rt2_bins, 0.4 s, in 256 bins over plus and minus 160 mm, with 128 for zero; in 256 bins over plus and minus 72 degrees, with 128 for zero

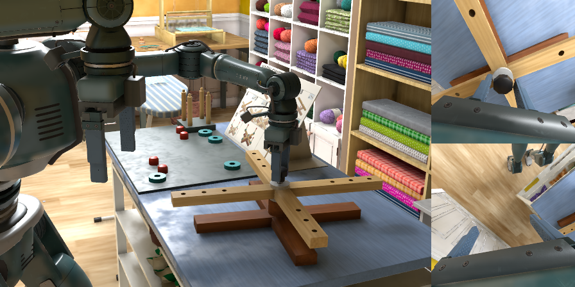R 353 -326 360, 0 0 -100, 0 100 0, 110. L 557 228 131, 0 -1 -100, 27 96 -1, 46. Base. Camera 614 -1028 634, -16 93 -33, 99 17 0

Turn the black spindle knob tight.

0 128 128 128 128 128 128 0 128 128 128 128 128 211 148 128 128 128
